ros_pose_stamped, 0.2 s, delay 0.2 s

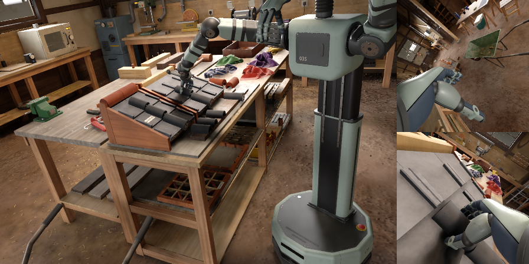R 271 -725 956, 16 -32 -93, -90 -45 0, 63, tips 13 1 104, 18 77 106, 4 77 105, -10 78 102. L 519 118 1353, 0 0 -100, -100 0 0, 81, tips 13 10 103, 18 -89 104, 3 -89 105, -11 -90 102. Base. Camera 1214 681 1516, -52 -73 -44, -77 63 -14
right_pose: {position: {x: 0.2712, y: -0.7255, z: 0.9559}, orientation: {x: 0.836, y: -0.518, z: 0.153, w: 0.096}}
right_gripper: {position: 0.0635}
right_thumb: {thumb_x: 0.0127, thumb_y: 0.0012, thumb_z: 0.1043}
right_index: {index_x: 0.0178, index_y: 0.0774, index_z: 0.1055}
right_middle: {middle_x: 0.0036, middle_y: 0.0771, middle_z: 0.1055}
right_ring: {ring_x: -0.0101, ring_y: 0.0777, ring_z: 0.1023}
left_pose: {position: {x: 0.5186, y: 0.1180, z: 1.3529}, orientation: {x: -0.707, y: 0.707, z: 0.001, w: 0.000}}
left_gripper: {position: 0.0806}
left_thumb: {thumb_x: 0.0126, thumb_y: 0.0103, thumb_z: 0.1033}
left_index: {index_x: 0.0177, index_y: -0.0890, index_z: 0.1043}
left_middle: {middle_x: 0.0034, middle_y: -0.0895, middle_z: 0.1053}
left_ring: {ring_x: -0.0106, ring_y: -0.0901, ring_z: 0.1021}
base: {forward: 0.0000, left: 0.0000, turn_left: 0.000}

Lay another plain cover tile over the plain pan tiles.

right_pose: {position: {x: 0.2681, y: -0.7144, z: 0.9823}, orientation: {x: 0.838, y: -0.519, z: 0.138, w: 0.097}}
right_gripper: {position: 0.0653}
right_thumb: {thumb_x: 0.0127, thumb_y: 0.0007, thumb_z: 0.1050}
right_index: {index_x: 0.0179, index_y: 0.0776, index_z: 0.1056}
right_middle: {middle_x: 0.0036, middle_y: 0.0773, middle_z: 0.1055}
right_ring: {ring_x: -0.0101, ring_y: 0.0779, ring_z: 0.1023}
left_pose: {position: {x: 0.5187, y: 0.1180, z: 1.3528}, orientation: {x: -0.707, y: 0.707, z: 0.000, w: 0.000}}
base: {forward: 0.0001, left: 0.0000, turn_left: 0.001}
